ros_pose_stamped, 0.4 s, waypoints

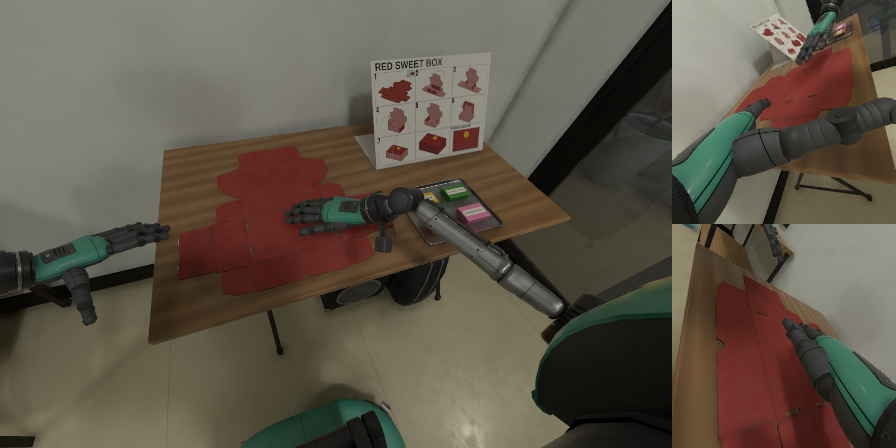R 508 -160 728, 14 19 -97, 54 80 24, 30, tips 56 104 74, 27 144 97, 5 153 102, -18 145 98, -40 120 88. L 513 240 752, 1 -33 -94, -52 80 -29, 96, tips 121 -2 43, 27 -144 97, 4 -153 102, -18 -145 98, -39 -125 83. Base. Head -20 41. Camera 153 -28 1245, 58 -25 -77, -33 -94 6
right_pose: {position: {x: 0.5076, y: -0.1600, z: 0.7282}, orientation: {x: 0.292, y: 0.949, z: 0.115, w: 0.040}}
right_gripper: {position: 0.0295}
right_thumb: {thumb_x: 0.0565, thumb_y: 0.1038, thumb_z: 0.0742}
right_index: {index_x: 0.0269, index_y: 0.1436, index_z: 0.0972}
right_middle: {middle_x: 0.0047, middle_y: 0.1530, middle_z: 0.1022}
right_ring: {ring_x: -0.0179, ring_y: 0.1447, ring_z: 0.0976}
right_little: {little_x: -0.0395, little_y: 0.1203, little_z: 0.0885}
left_pose: {position: {x: 0.5127, y: 0.2396, z: 0.7517}, orientation: {x: 0.267, y: -0.949, z: 0.163, w: 0.042}}
left_gripper: {position: 0.0960}
left_thumb: {thumb_x: 0.1214, thumb_y: -0.0024, thumb_z: 0.0428}
left_index: {index_x: 0.0267, index_y: -0.1435, index_z: 0.0967}
left_middle: {middle_x: 0.0045, middle_y: -0.1531, middle_z: 0.1018}
left_ring: {ring_x: -0.0180, ring_y: -0.1448, ring_z: 0.0976}
left_little: {little_x: -0.0387, little_y: -0.1253, little_z: 0.0827}
base: {forward: 0.0000, left: 0.0000, turn_left: 0.000}
head: {pan: -0.341, tilt: 0.722}

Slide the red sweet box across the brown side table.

right_pose: {position: {x: 0.5167, y: -0.1503, z: 0.6846}, orientation: {x: 0.274, y: 0.954, z: 0.118, w: 0.039}}
right_gripper: {position: 0.0297}
right_thumb: {thumb_x: 0.0556, thumb_y: 0.1037, thumb_z: 0.0747}
right_index: {index_x: 0.0269, index_y: 0.1437, index_z: 0.0965}
right_middle: {middle_x: 0.0047, middle_y: 0.1532, middle_z: 0.1018}
right_ring: {ring_x: -0.0175, ring_y: 0.1445, ring_z: 0.0979}
right_little: {little_x: -0.0395, little_y: 0.1220, little_z: 0.0853}
left_pose: {position: {x: 0.5492, y: 0.1921, z: 0.7381}, orientation: {x: 0.183, y: -0.965, z: 0.184, w: 0.044}}
left_thumb: {thumb_x: 0.1218, thumb_y: -0.0008, thumb_z: 0.0313}
left_index: {index_x: 0.0268, index_y: -0.1442, index_z: 0.0960}
left_middle: {middle_x: 0.0045, middle_y: -0.1532, middle_z: 0.1020}
left_ring: {ring_x: -0.0177, ring_y: -0.1444, ring_z: 0.0984}
left_little: {little_x: -0.0386, little_y: -0.1234, little_z: 0.0847}
base: {forward: 0.0000, left: 0.0001, turn_left: 0.000}
